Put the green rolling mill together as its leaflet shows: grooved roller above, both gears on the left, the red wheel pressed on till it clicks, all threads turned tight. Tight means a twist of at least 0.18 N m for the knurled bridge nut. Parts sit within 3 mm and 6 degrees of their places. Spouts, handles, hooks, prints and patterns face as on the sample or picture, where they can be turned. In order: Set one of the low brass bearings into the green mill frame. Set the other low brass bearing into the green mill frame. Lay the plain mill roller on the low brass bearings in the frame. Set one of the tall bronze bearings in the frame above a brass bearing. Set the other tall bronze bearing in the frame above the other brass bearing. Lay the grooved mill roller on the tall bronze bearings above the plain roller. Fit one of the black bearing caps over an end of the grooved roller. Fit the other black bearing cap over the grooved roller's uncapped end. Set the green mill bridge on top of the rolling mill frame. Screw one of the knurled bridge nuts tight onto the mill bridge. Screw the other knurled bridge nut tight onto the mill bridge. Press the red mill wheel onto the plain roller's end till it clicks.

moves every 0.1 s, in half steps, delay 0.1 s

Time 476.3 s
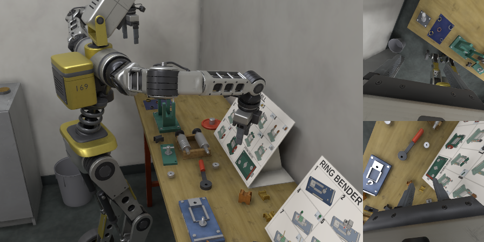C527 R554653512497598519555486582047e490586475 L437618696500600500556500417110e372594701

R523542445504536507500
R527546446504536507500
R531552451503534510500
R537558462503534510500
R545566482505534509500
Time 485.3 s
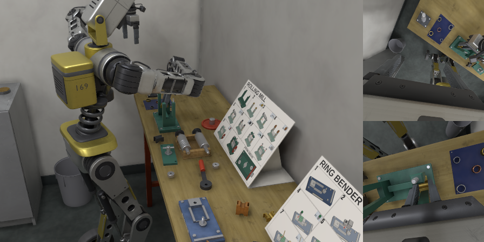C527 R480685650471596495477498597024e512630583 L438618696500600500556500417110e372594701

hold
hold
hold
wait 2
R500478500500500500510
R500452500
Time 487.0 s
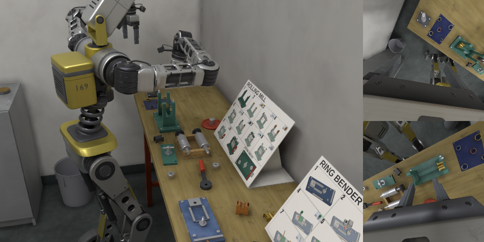C527 R491652629475597494503507600046e527612562 L438618696500600500556500417110e372594701

R543518420489534493500
R542518425489534491500
R539516428489534491500
R537516430491534492500
R536516433491534492500
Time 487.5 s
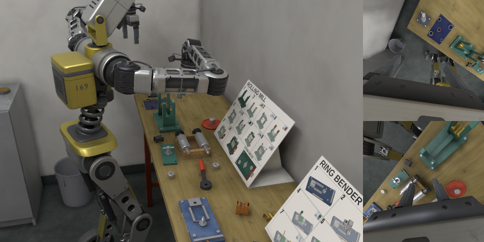C527 R503656607480598492536515592046e531613540 L438618696500600500556500417110e372594701

R536514433491534490500
R537514435491534490500
R535514435491534492500
R533514438493534492500
R533514438493534492500
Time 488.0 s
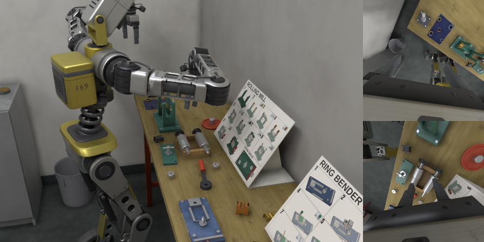C527 R512660589485598490565517574046e529613521 L438618696500600500556500417110e372594701

R533514438493534490500
R534514440493536490500
R534514440495536491500
R534514440495534491500
R532512440495534489500
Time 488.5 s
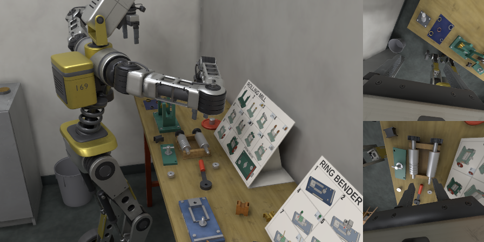C527 R522664572490599489587514547046e523613504 L438618696500600500556500417110e372594701

R532512440495534489500
R532514440495534491500
R532514440495534491500
R534512440497536489500
R534512440497536489500
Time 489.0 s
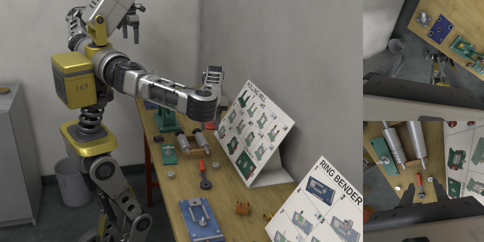C527 R531668555496599487599506515046e514611491 L438618696500600500556500417110e372594701

R532514440497534490500
R534514440499534490500
R533512438498534488500
R533512438498534488500
R533514438498534488500
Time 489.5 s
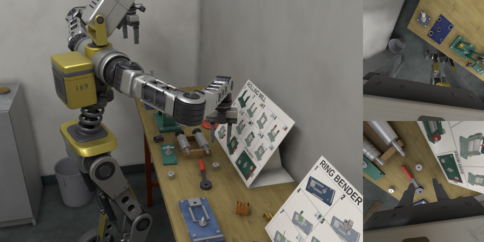C527 R540672538501599485598496482046e505609482 L438618696500600500556500417110e372594701

R535514437499534490500
R535514435501534489500
R535514435500536487500
R536514433500536487500
R537514430501534489500
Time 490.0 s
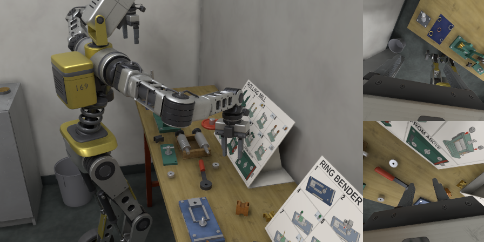C527 R549676520507598484585486450046e498606476 L438618696500600500556500417110e372594701

R537516428501534489500
R539516428500534487500
R540516425500534487500
R543516422503534489500e494502495
R546518417505534488500e499506496
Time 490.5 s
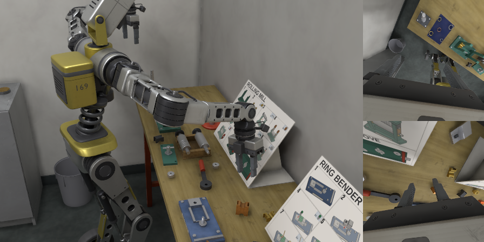C527 R560680500512598482563479425046e494605474 L438618696500600500556500417110e372594701

R545522415502534487500e502506499
R545526415502532487500
R545530420503528489500
R534530440502518493500
R519528465501510496500
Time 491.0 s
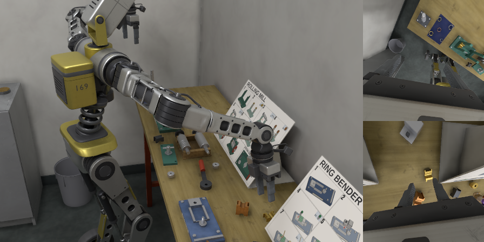C527 R572687477516597481535476409046e498607476 L438618696500600500556500417110e372594701

R508518485
hold
hold
hold
hold
R499520502500500500486
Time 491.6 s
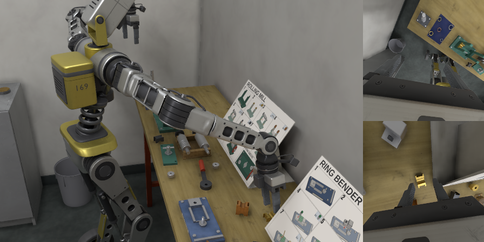C527 R574690474517597481532476408046e499608477 L438618696500600500556500417110e372594701

R499538502
R499540502
R498532501
R498518501
R500506500
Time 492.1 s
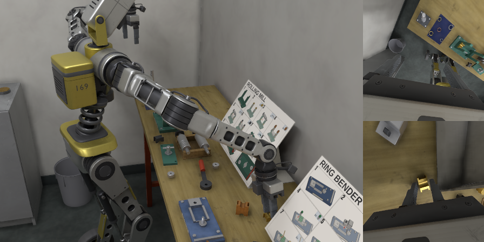C527 R573699474517597481532476408032e501610479 L438618696500600500556500417110e372594701

hold
R500500500500500500489
hold
hold
hold
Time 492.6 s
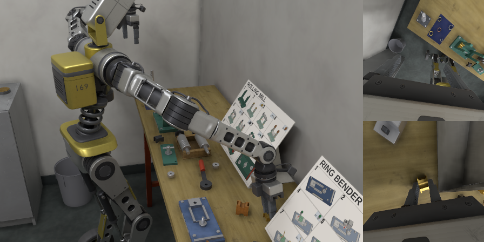C527 R574699474517597481532476408025e502610479 L438618696500600500556500417110e372594701

R501502502500500500495
R496498514
R490498528
R488500537
R490502535
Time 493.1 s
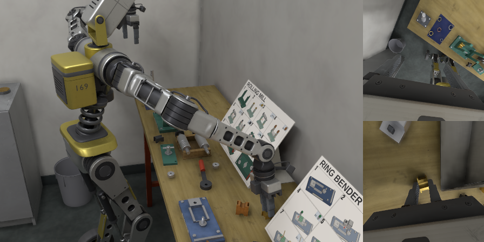C527 R572698478517597481532476408024e501609478 L438618696500600500556500417110e372594701

R492504523
R493504512500500500510
R497504505500500500505
hold
hold
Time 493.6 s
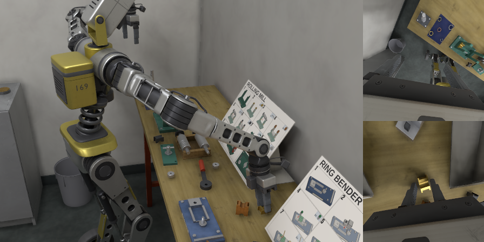C527 R571699483517597481532476409029e501609478 L438618696500600500556500417110e372594701

R500500500502500501500
R500504500514500504500
R498506501526500509500
R498506499528500510500
R500504500526500509500
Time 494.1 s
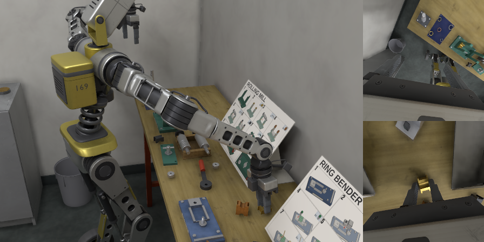C527 R570700483513599493533489406029e501610479 L438618696500600500556500417110e372594701

R501502502516500506500
R501500502507500502500
hold
R500500500500500500491
hold
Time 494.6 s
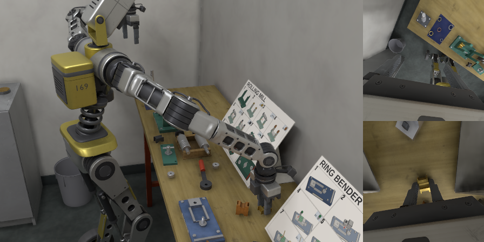C527 R571700483510599504533500406028e502610479 L438618696500600500556500417110e372594701

hold
hold
R500500500500500500496
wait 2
R500478500
R497454505
R485434526
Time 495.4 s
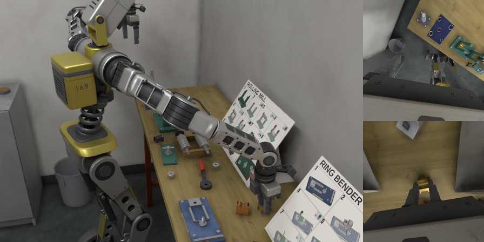C527 R571697483510599503533500406024e500609478 L438618696500600500556500417110e372594701

R471426549
R459434565500502500500
R452450577e466490479
R448462585e475498487
R448470589501502502500
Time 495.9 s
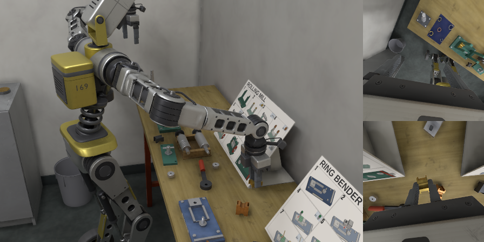C527 R561680499510599503532500405024e490604472 L438618696500600500556500417110e372594701

R446478590
R444482590
R444482590501502502500
R446480590
R446482590500502500500
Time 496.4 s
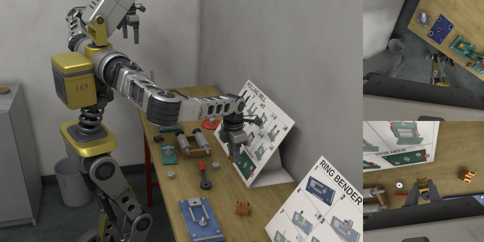C527 R546674524510600503531499405024e491604473 L438618696500600500556500417110e372594701

R444482590
R446482590502504501500
R446482590
R446482590500502500500
R446482590500502500500
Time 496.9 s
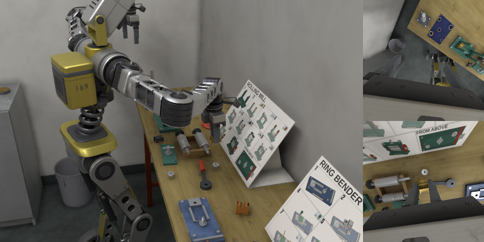C527 R530669549510599503529500404024e504609481 L438618696500600500556500417110e372594701

R446482590e569518569
R446482590501502502500e570512581
R446480590500504500500
R444482590
R444482590
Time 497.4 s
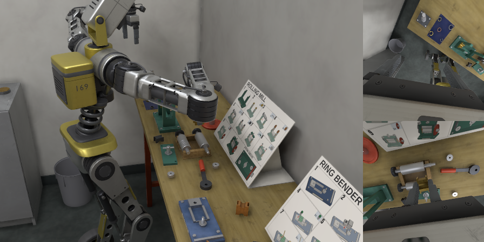C527 R515664574510599502527500404024e523613505 L438618696500600500556500417110e373594701

R446482590501502502500
R446482590
R444482590500502500500
R444482590e510492624
R444484590502502499500e499486620
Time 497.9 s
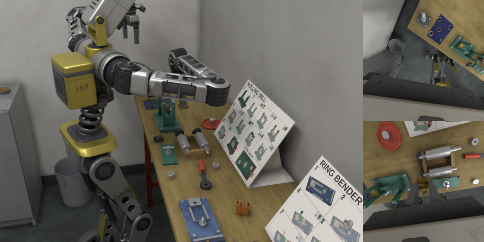C527 R500659599510599502525499403024e531614539 L438618696500600500556500417110e372593701

R445490588e491468609
R448494583e479470604
R462504562501500502500e480492573
R477516536e486506542
R492516515
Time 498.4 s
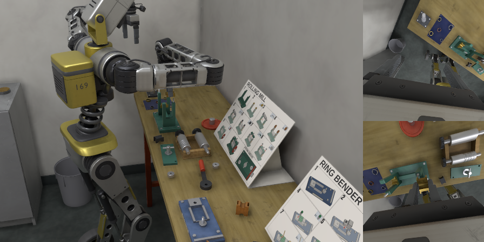C527 R488658619510600502524499403024e527610563 L438618696500600500556500417110e372594701

R497504505
hold
hold
hold
R500516500499500498500
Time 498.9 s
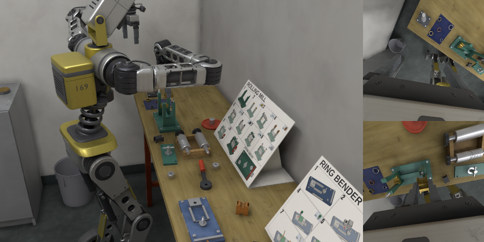C527 R487659621509600502524500403024e527610563 L438618696500600500556500417110e372594701

R499532498
R499534498
R499528498
R500526500
R500530500500502500500
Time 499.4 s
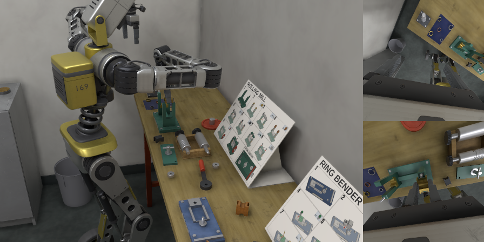C527 R487667620510599502524500403024e527614563 L438618696500600500556500417110e372594701

R500540500
R500552500
R500558500
R500554500
R500542500
